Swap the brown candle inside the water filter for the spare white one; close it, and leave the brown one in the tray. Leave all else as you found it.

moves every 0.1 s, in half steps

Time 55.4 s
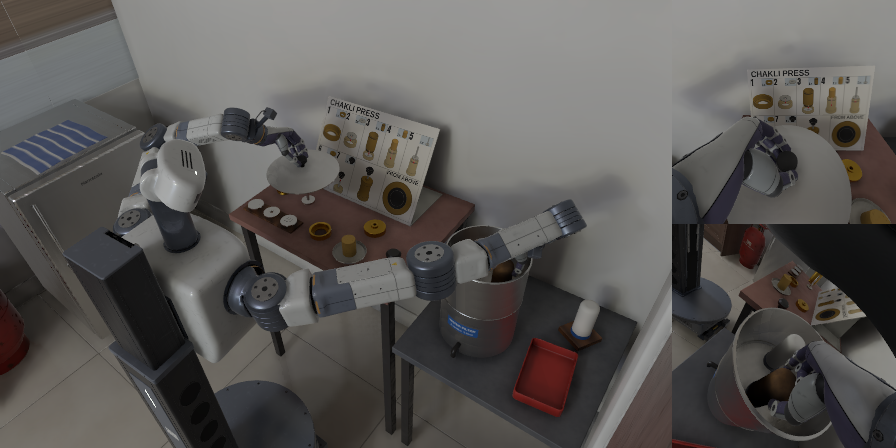C540 R585733471501600500422501563027t515519624i515576625m506545563r490543556l478541551e532689430 L456694554551584481465500406025t515474625i521434625m504435626r488442621l472438610e352685573

R498500501499500502500t499513497i502484497 Lt503474492i499517495m501509496r500498501
R498498501499502502500t500506499i501493499
R498498501499506502500t501500500i500501500
R500500500500522500500t501498500i500503500 Lr499500500
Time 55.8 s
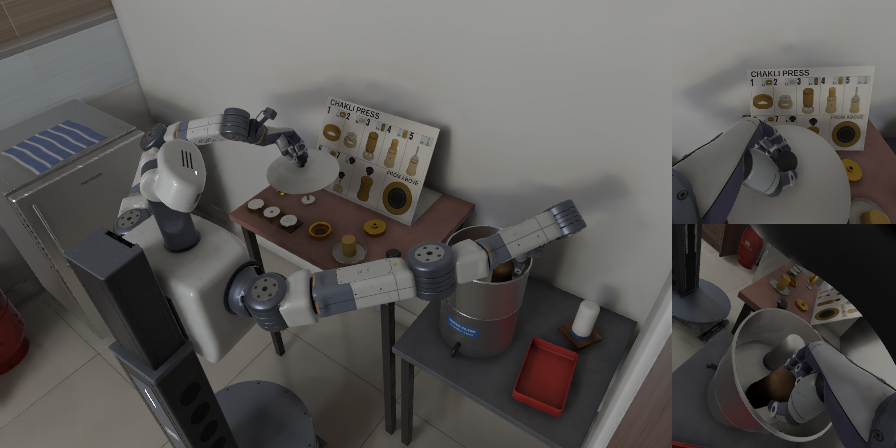C540 R585733471500600500424500564029t515517624i515576625m506545563r490543556l478541551e532689430 L456695555551584481465500406025t515474625i521434625m504435626r488441621l472438610e352685573

R500500500500544500500t501497500i500505500
R499498498500568500500t500494500i500508500m500499504r500499504l500500502e491492379
R499498498500586500500i500505500m500498507l500499503
R498500499502598501500t500497500m500498507r500498507l501498506
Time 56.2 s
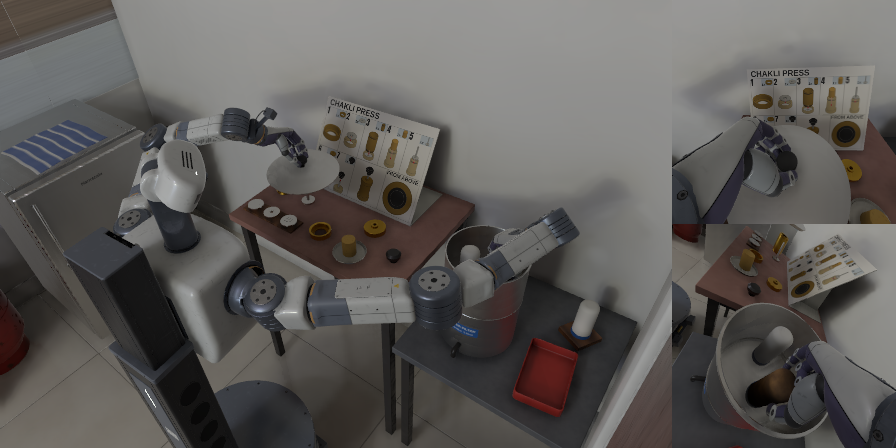C540 R585733471500600499459501591038t515511624i515583625m506544566r490542559l478541553e530688408 L456695554551584481465500406025t515474625i521434625m504435626r487442621l472438610e352685573

R500500500502602499500m500500506
R500500500502602499500m500500505r500500503l500500503
R498498501502596499500r500500502l500500502
R498498501502592499500r500500502l500500502
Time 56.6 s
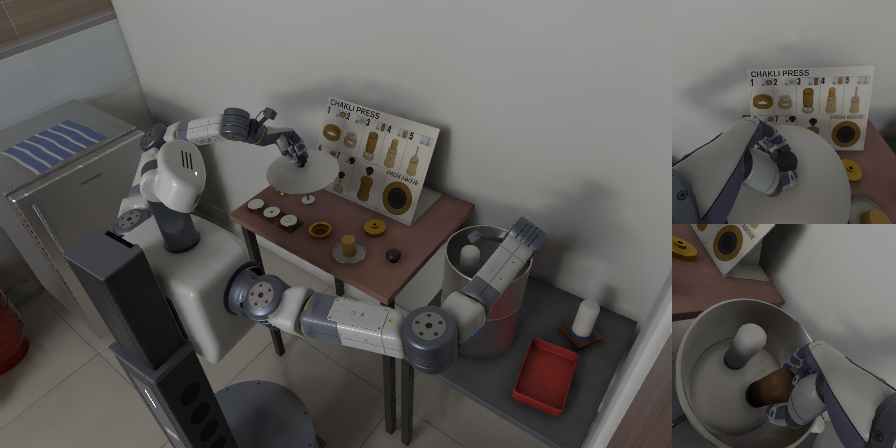C540 R585733471500600499521501598038t515510624i515583625m506543573r490541563l479540557e525693388 L456694554551584481465500406025t515474625i521434625m504435626r487442621l472438610e352685573

R499500502500592500500
R500500500500592500500r500500502
R500500500500594500500e500488506
R502500501500596500500
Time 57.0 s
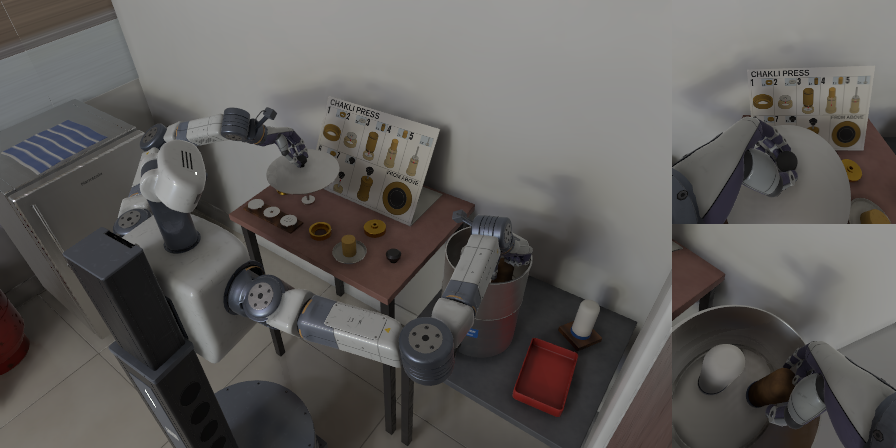C540 R584733471500600499582501557038t515510624i515583625m506543574r490541566l479540559e523694385 L456694554551584481465500406025t515474625i521434625m504435626r487442621l472438610e352685573

R502498501500602500500
R502500501500606500500
R502500501500610500500e525458580
R500500500498612499500
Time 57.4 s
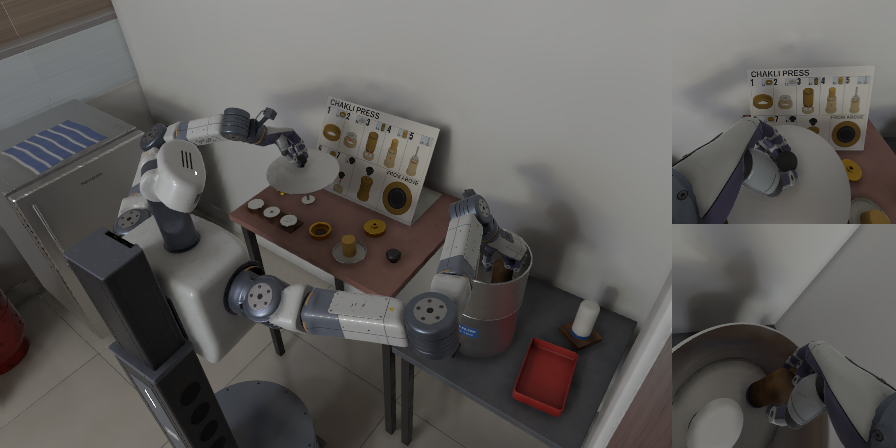C540 R585732471500600501600500496038t515510624i515583625m506543574r490541566l479540559e527687397 L456695554551584481465500406025t515474625i521434625m504435626r487442621l472438610e352685573

R501500498498612499500
R500502500498610501500e514472608 Lt505474491r501500500
R500502500499610502500
R500500500499610502500
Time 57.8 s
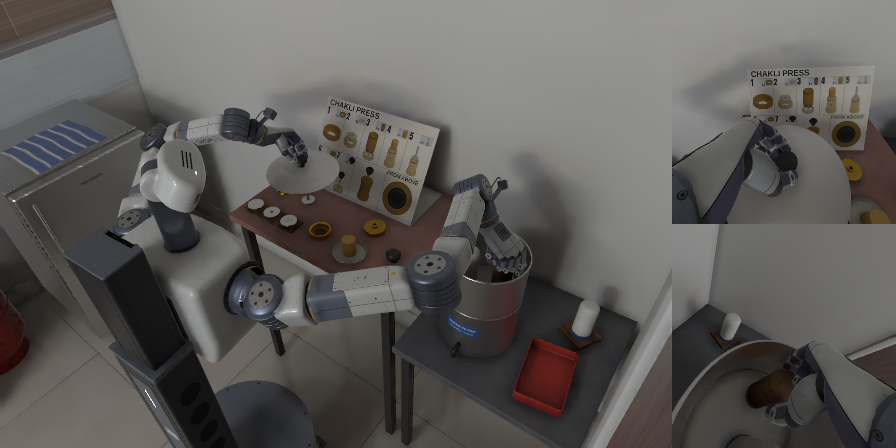C540 R585732471501600501559500419038t515510624i515583625m506543574r490541566l479540559e531681418 L456695554551584481465500406025t516474625i521434625m504435625r488442621l472438610e352685573

R498502499499608502500e500498606
R498504499497608503500e487486615
R498500501498586499500e483478595
R499494502501544498500
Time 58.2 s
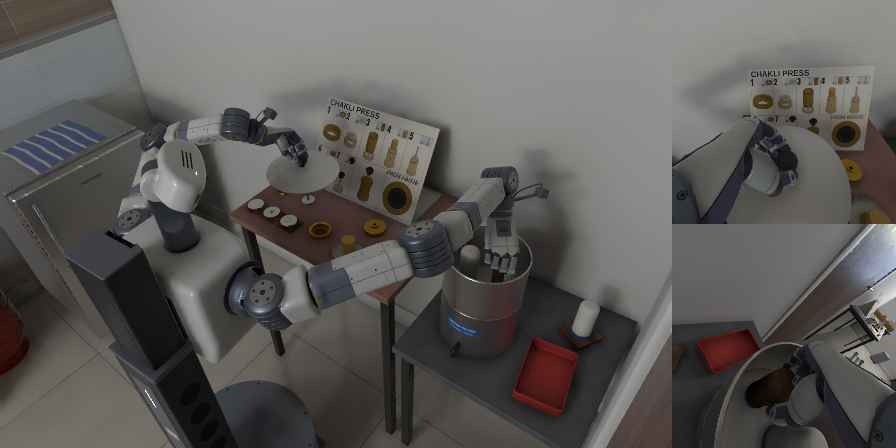C540 R584733471500600499489499401038t515510624i515583625m506543574r490541566l479540559e529679439 L456695555551584481465500406024t516474625i521433626m504435625r488442620l472438610e352685573

hold
Lt503475492i499517494
hold
hold
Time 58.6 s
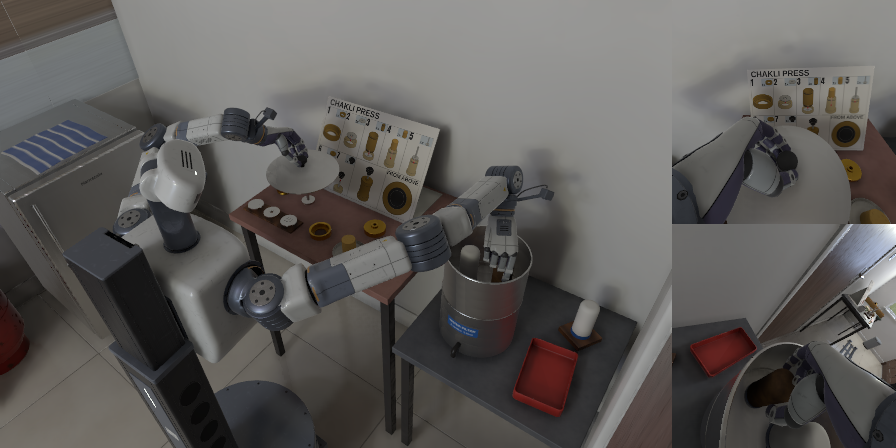C540 R585733471500600500484500401038t515510624i515583625m506543574r490541566l479540559e528679441 L456694554551584481465500406025t516474625i521434625m504435625r488442620l472438610e352685573

R499500502500498500500t499505500i500495500
R500500500
R501500498500496500500t500505500i500495500
R501500498500494500500t500504500i500495500
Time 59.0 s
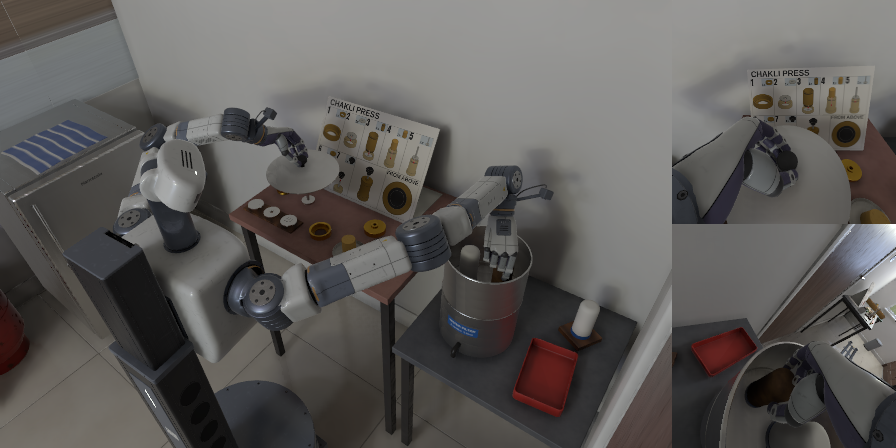C540 R585733471500600500485500401031t515515624i515578625m506543574r490541566l479540559e529679440 L456695554551584481465500406025t516474625i521434625m504435625r488442620l472438610e352685573

R500500500500492500500t500503500i500495500
R500500500500488500500t500503500i501500500
R500500500500472500500i501496500r500500499
R500500500500452500500t500509499i501489499m500500498r500500497l500500498e500478458
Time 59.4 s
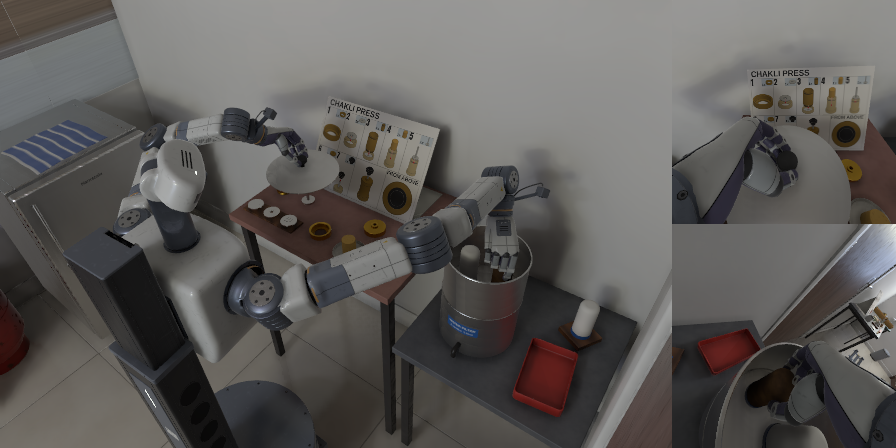C540 R585733471500600500497500400029t515517624i515577625m506543574r490541566l479540559e529677437 L456695555551584481465500406025t516474625i521434625m504435625r488442620l472438610e352685573

R500498500500424500500t501515498i502482497m500500497
R500500500500404500500t501516497m500500497r500500497l501500497
R500500500500394500500t501518497i502481496m500500497r500500497e504512393
R500500500502392501500m500500497r500500497l501501498 Lt502475492m501508497
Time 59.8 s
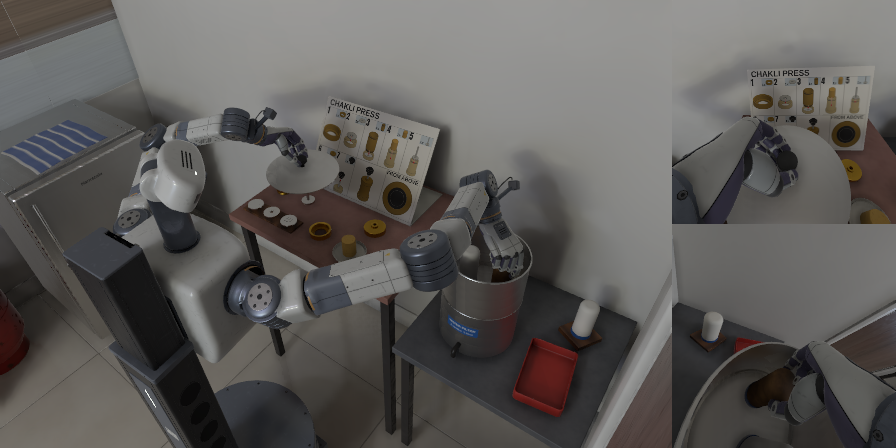C540 R585733471500600499557500418026t515518624i515575625m506543570r490541562l479540556e529675420 L456694555551584481465500406025t516474625i521434625m504435625r488442620l472438610e352685573

R499500502502392501500m500500497r500500497l500500498e497550387
R498498501500392500500m500500497r500500497l500500498
R498498499500392500500
R498498499500392500500m500500497r500501497l500501498
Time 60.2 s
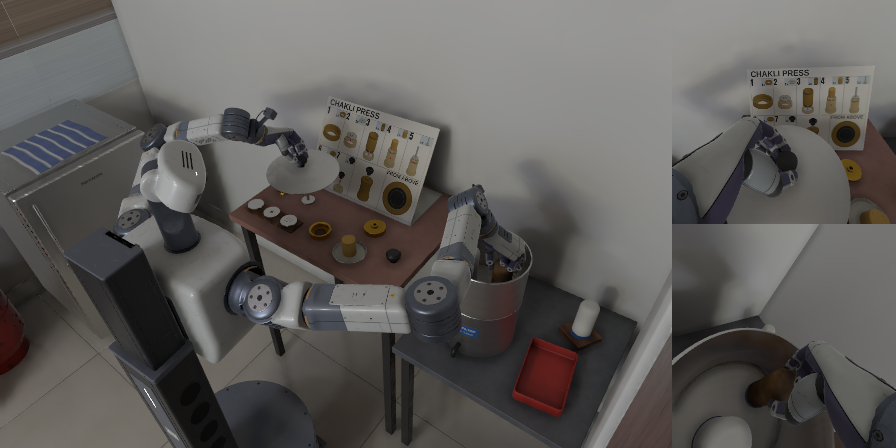C540 R585733471499600499598500483026t515518624i514575625m506543567r490540559l479540554e527685398 L456695554551584481465500406025t515474625i521434625m504435626r488442621l472438610e352685573

R498498499502392501500
R498500499502392501500
R498500499500396500500t500517496m500501498r499501499l500501499
R498500501500402500500
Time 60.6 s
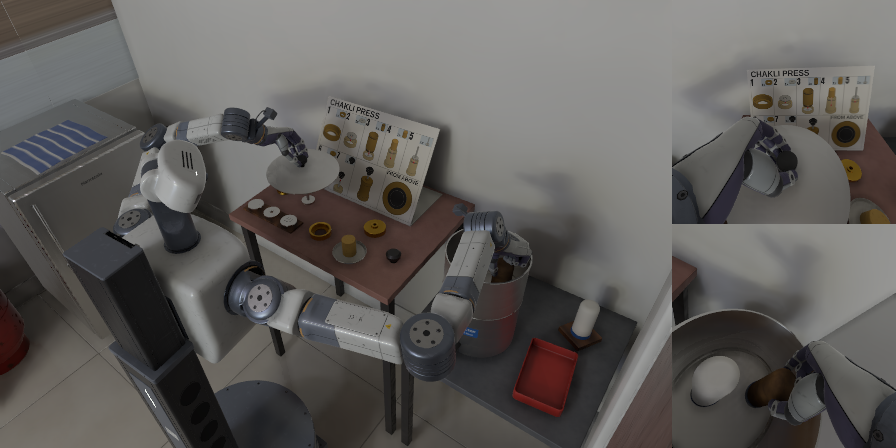C540 R585732471500600499583500556026t515519624i514575625m506544564r490542557l479541552e523693386 L456694554551584481465500406025t515474625i521434625m504435626r488442621l472438610e352685573

R498500501502406501500
R498500499502410501500e508488517
R500498500500410500500
R500498500500404500500
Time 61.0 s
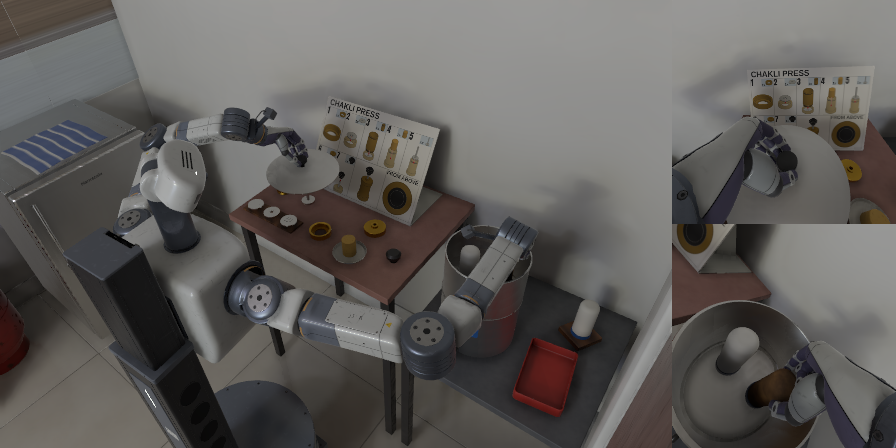C540 R585732471500600500531500595027t514518624i514575625m506544563r490542557l478542551e524692388 L456694554551584481465500406025t515474625i521434625m504435626r488442621l472438610e352685573

R500500500500400500500
R500500500500396500500
R500498500500396500500
R500498500500412500500
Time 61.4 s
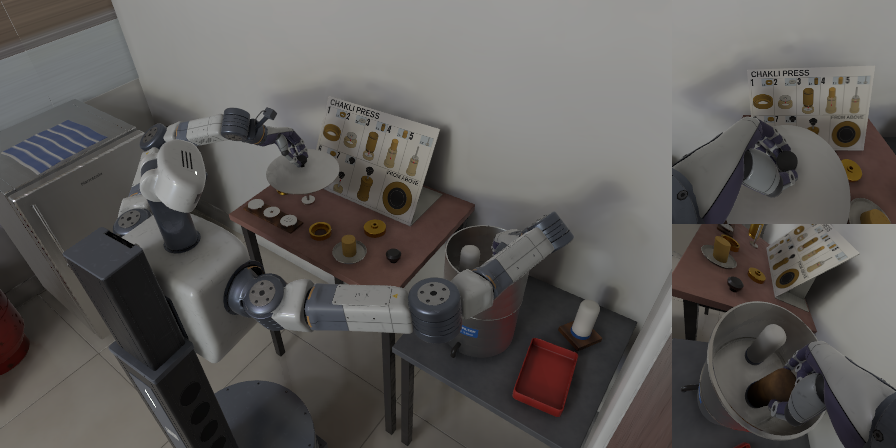C540 R585732471500600500460500592027t515518624i514575625m506544563r490542557l478542551e530688407 L456695554551584481465500406025t515474625i521434625m504435626r488442621l472438610e352685573

R500500500500426500500
R500500500498436499500
R498500499498454499500
hold
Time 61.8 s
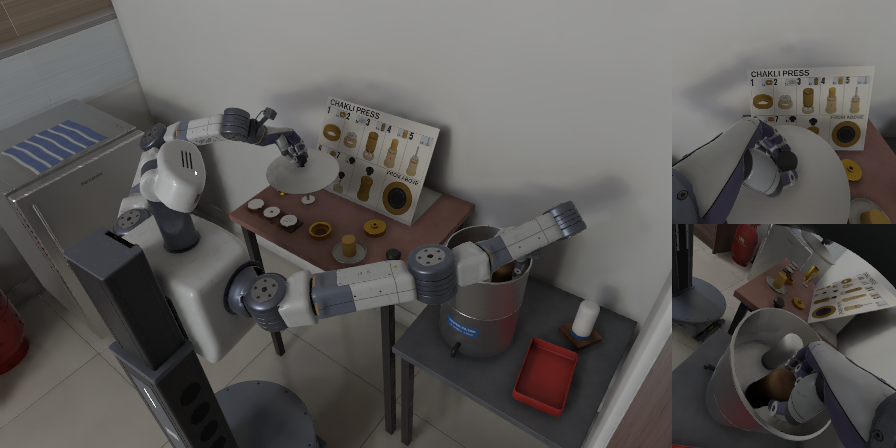C540 R585732471500600501425500567027t515518624i514575625m506544563r490542557l478542551e532689429 L456694554551584481465500406025t515474625i521434625m504435626r488442621l472438610e352685573

R498498499
hold
Rt500516498i502484497m500501500r500501499
Rt500507499i501493499
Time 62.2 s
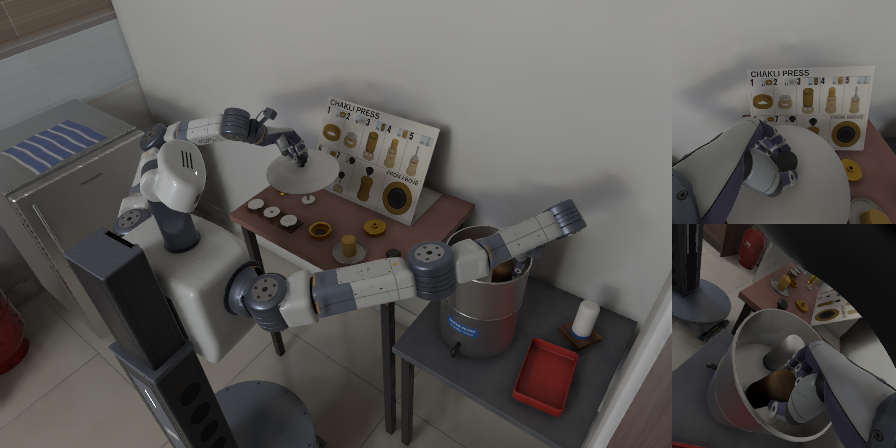C540 R585732471500600500422500563027t515518624i514574625m506544563r490542556l478542551e532689430 L456695554551584481465500406025t515474625i521434625m504435626r488442621l472438610e352685573

R500500500500506500500t500499500i500501500m500499500r500499500
R501500498500522500500t500498500i500503500m500499500r500499500
R501500498500540500500t500496500i500505500
R501500498500564500500t501494500i500508500m500500504r500500503l500499501e493494388
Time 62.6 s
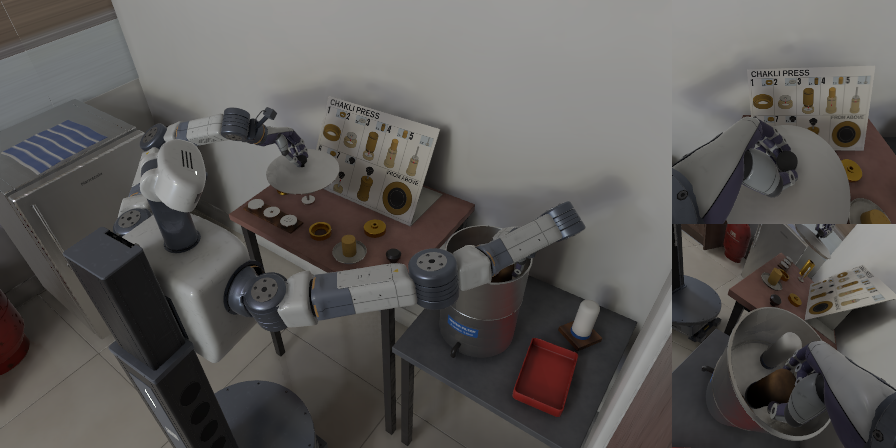C540 R585732471500600500433500574032t515515624i514578625m506544563r490542556l478542551e532689422 L456695555551584481465500406025t515474625i521434625m504435626r488442621l472438610e352685573

R500498500500584500500t500496500i500506500m500500506r500499504l500500503
R499498498502598501500t500498500m500500506l500498505
R499498498502602499500m500500506r500499506l500499503
R500500500502602499500i501500500m500499505l501498504
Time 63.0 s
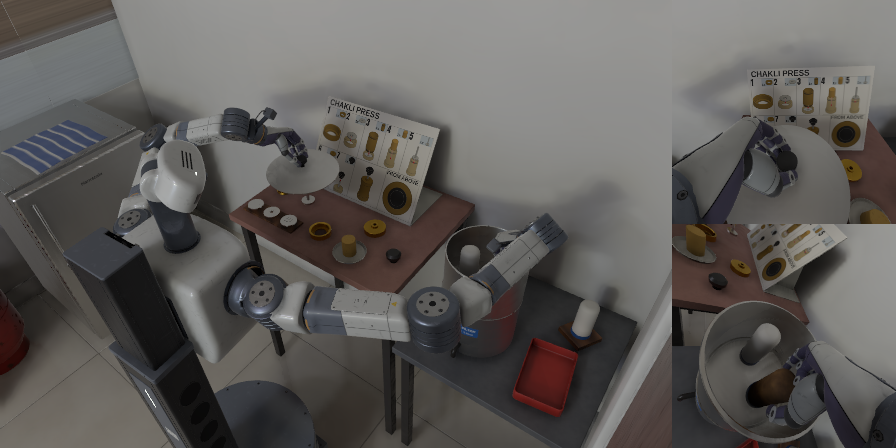C540 R585732471500600499492501600038t515510624i514583625m506544570r490540561l478540556e528690396 L456694554551584481465500406025t515474625i521434625m504435626r488442621l472438610e352685573

R499500502501598498500r500500504
R499500502500594500500m500500502r500500502l501499503 Lt504475492r499500500
R500498500502590501500
R500498500502592499500r500500501
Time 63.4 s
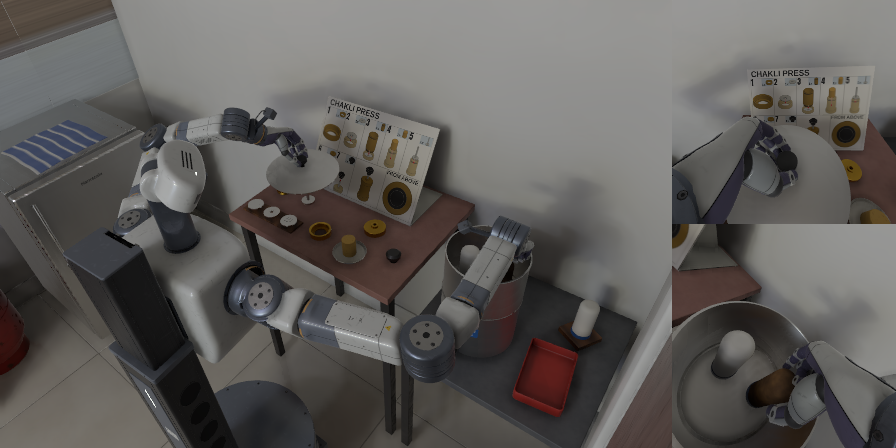C540 R585732471500600499557501582038t515510624i515583625m506543574r490540566l479539559e523694385 L456695555551584481465500406025t515474625i521434625m504435626r488442620l472438610e352685573

R500500500501594498500e499490504
R500500500500596500500
R502498501500600500500
R502502501500604500500
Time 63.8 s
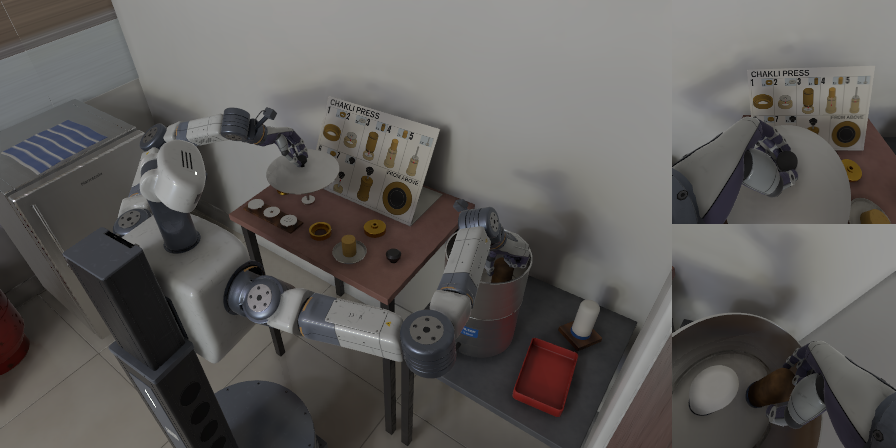C540 R584732471500600500596500527038t515510624i515583625m506544574r490540566l479539559e525691389 L456694554551584481465500406025t515474625i521434625m504435626r487442620l472438610e352685573

R502502501500610500500e525454580
R500502500499612502500
R500498500498610501500
R500500500498610501500
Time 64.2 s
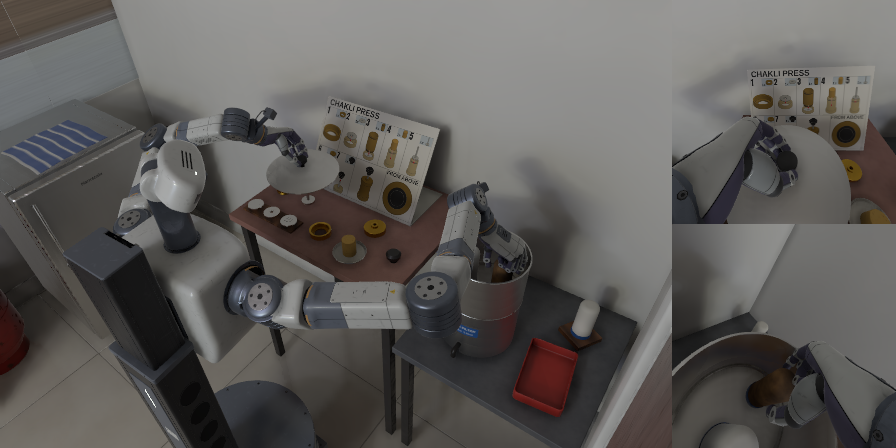C540 R585732471500600501592500460038t515510624i515583625m506544574r490540566l479539559e529683406 L456695554551584481465500406025t515474625i521434625m504435626r487442620l472438610e352685573

R500502500498610501500e510478609
R500502500499610502500
R500500500499610502500
R498504499499610502500e491492610
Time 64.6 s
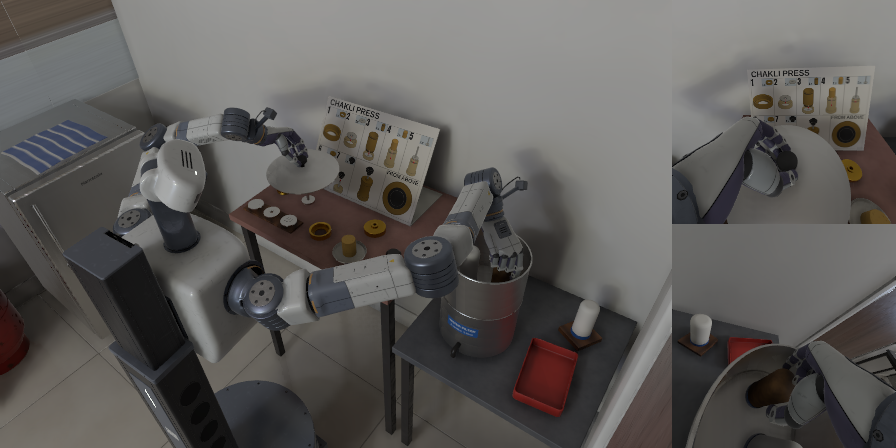C540 R585732471500600501526500403038t515510624i515583625m506544574r490540566l479539559e531681428 L456695555551584481465500406025t515474625i521434625m504435626r487442620l472438610e352685573

R498502499498588501500e482478597
R499494502499548498500
R500496500
hold
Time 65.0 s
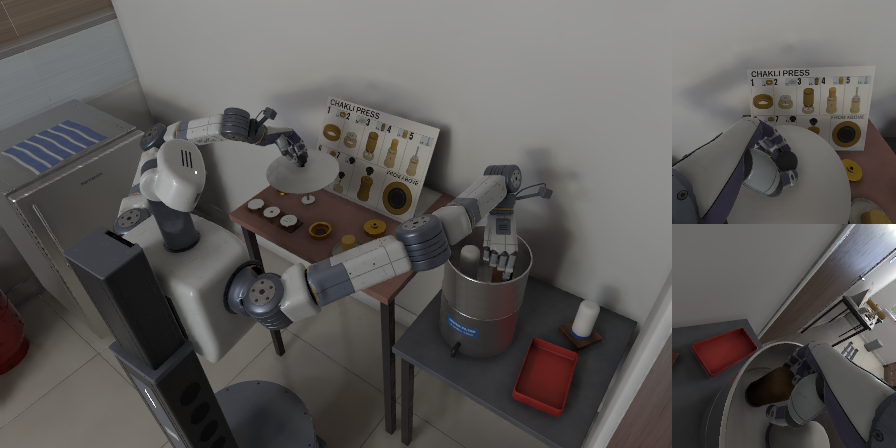C540 R584732471500600500485500401038t515510624i515583625m506544574r490540566l479539559e528679440 L456695555551584481465500406025t515474625i521434625m504435626r487442620l472438610e352685573

hold
R500500500
Rt500505500i499495500
hold
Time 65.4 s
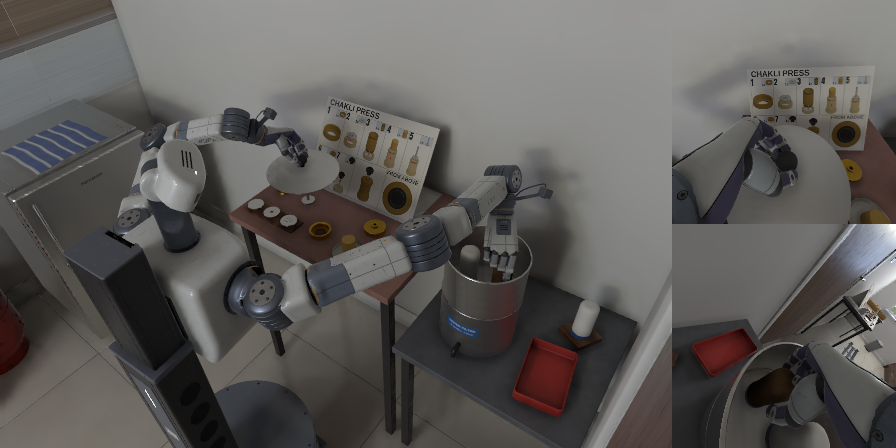C540 R585732471500600500486500401038t515511624i515583625m506544574r490540566l479539559e528679440 L456695555551584481465500406025t515474625i521434625m504435626r487442620l472438610e352685573

R501500498502498501500i500495500
R500500500500496500500t500504500i500495500
R500500500500494500500i500495500
R500500500500492500500t500504500i500498500
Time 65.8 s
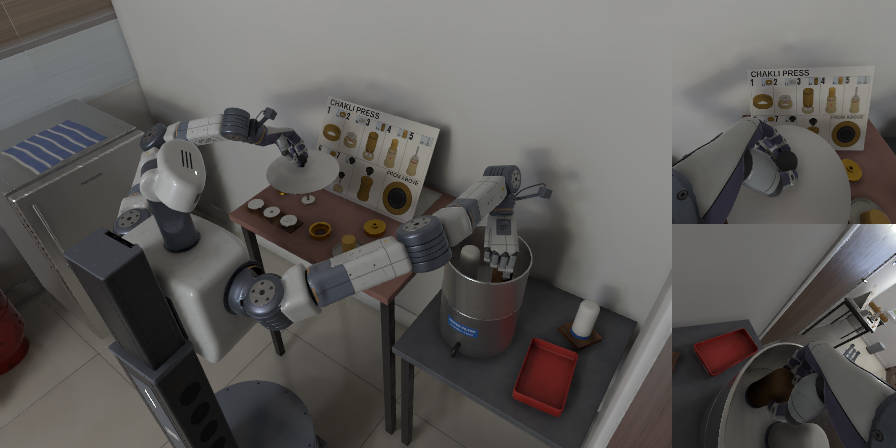C540 R585732471500600500488500401029t515516624i515577626m506544574r490540566l479539559e529678439 L456695554551584481465500406025t515474625i521434625m504435626r487442620l472438610e352685573

R500500500500488500500t500499500i501500500
R500500500500472500500t500507499i501492499m500500499r500500499
R500500500500454500500t501515498i502483497m500500497r500500497l500501498
R500498500500430500500t502521496i503476495l501500497e499476437
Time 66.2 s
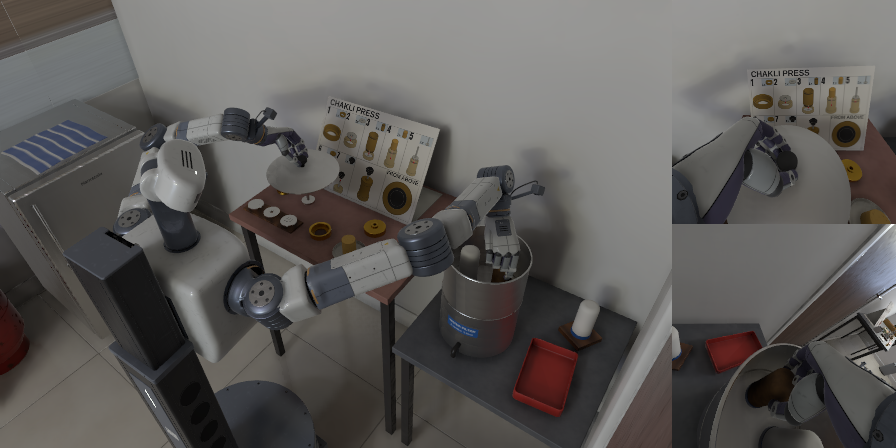C540 R585732471500600500503500400028t515518624i515576625m506544573r490540566l479539559e529677434 L456695555551584481465500406025t515474625i521434625m504435626r487442620l472438610e352685573

R500498500500408500500m500500497r500500497l501501497
R500500500500396500500t502521495i503476494m500500497r500500497l501501497e501504396
R500500500500392500500m500500497r500500497e503532390
R499500502502392501500t501522495m500500497r500500497l500500498e498546391
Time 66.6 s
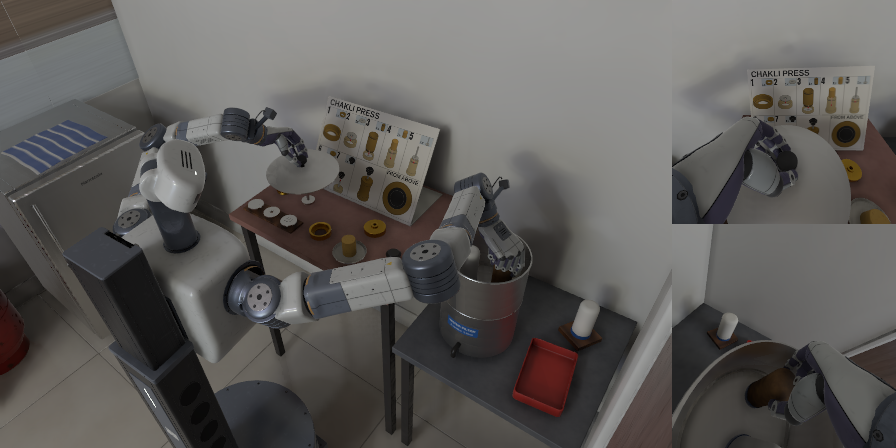C540 R585732471500600500564500423026t515519624i515575625m507544569r490540562l479540555e529677414 L456694554551584481465500406025t515474625i521434625m504435626r487442620l472438610e352685573

R499500502502392501500m500500497r500500497l500500498 Lt502475492
R500498500500394500500
R498498499500392500500m500500497r500501498l500501498
R498500499500394500500
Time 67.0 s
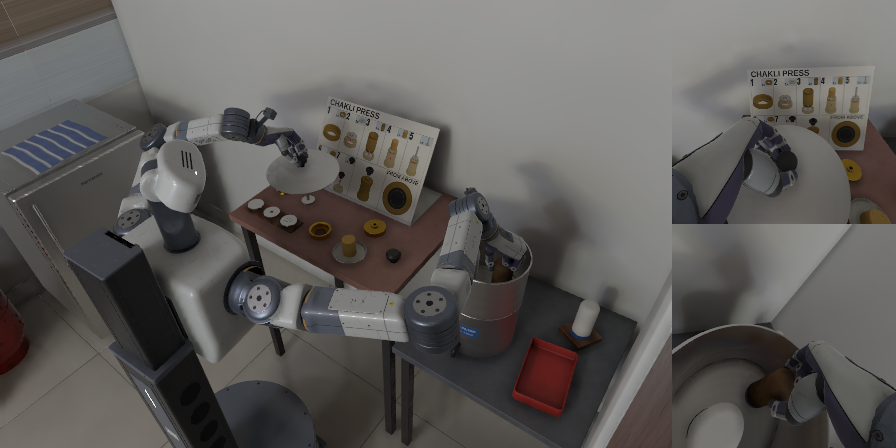C540 R585732471500600500600500501026t515519624i515575625m507544565r490540558l479540553e526687394 L456695554551584481465500406025t515474625i521434625m504435626r487442620l472438610e352685573

R498500499500394500500
R498500501500398500500m500501498r500501499l500501499
R498500501502402501500
R498498499502406501500
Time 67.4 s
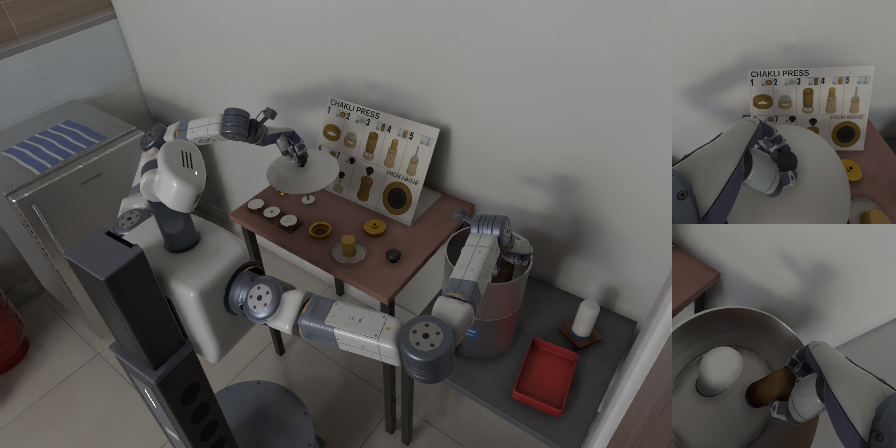C540 R585732471500600499579500562026t514519624i515575625m507544563r490541557l478541551e523693385 L456694554551584481465500406025t515474625i521434625m504435626r487442620l472438610e352685573

R500498500500408500500t503522495r499501499
R500500500500410500500
R500498500500406500500
R500498500500408500500
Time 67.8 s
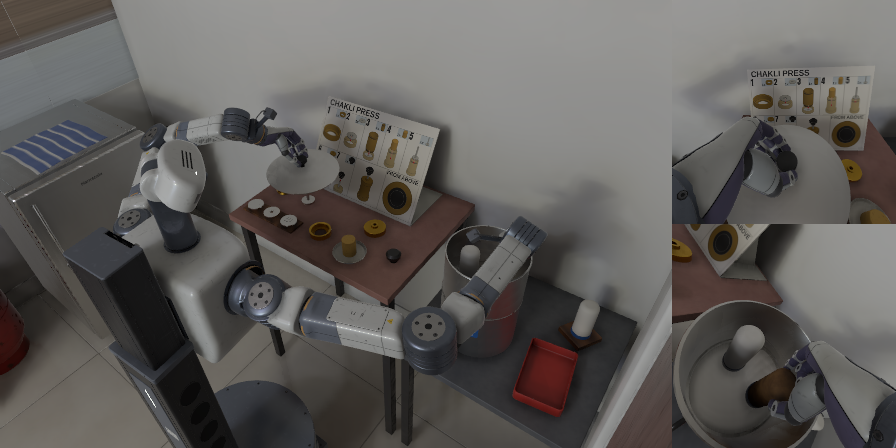C540 R585732471500600500524500597027t515519624i515575625m507545562r490542556l478542551e526692391 L456695555551584481465500406025t515474625i521434625m504435626r487442620l472438610e352685573

R499496502502440501500
R498492501
R496490499
R498488499
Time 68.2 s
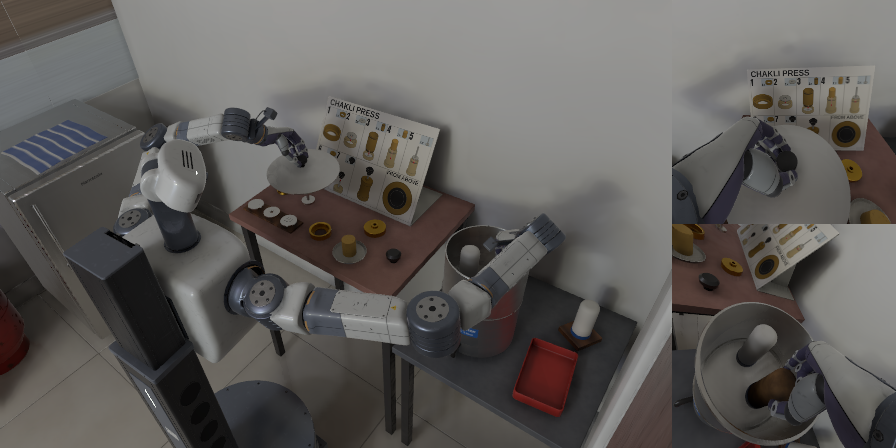C540 R585731471499600500489500599027t515519624i515575625m507545562r490542556l478542551e528690397 L456695554551584481465500406025t515474625i521434625m504435626r487442620l472438610e352685573

hold
R500496500
hold
Lt504475492i499516495m500508497r501501500
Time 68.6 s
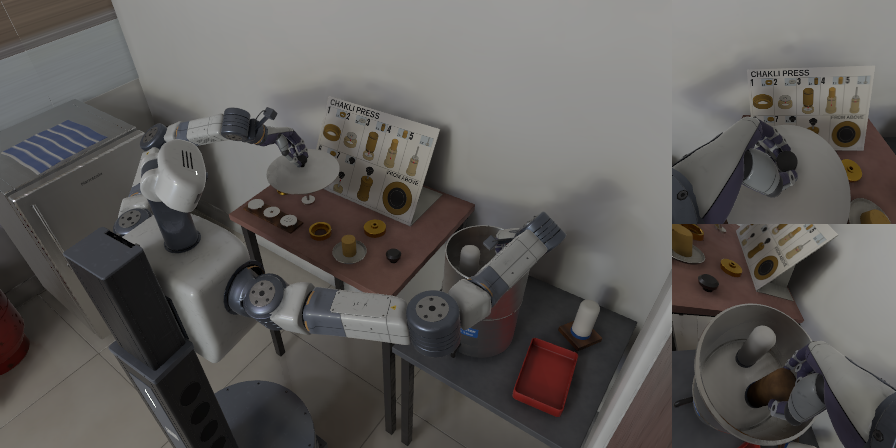C540 R585731471499600500490500599027t515519624i515575625m507545562r490542556l478542551e528690397 L456695555551584481465500406025t515474625i521434625m504435626r487442620l472438610e352685573

hold
hold
R500484500501506498500 Lt504474491i500517494m501509496r499497501
R500468500501514498500
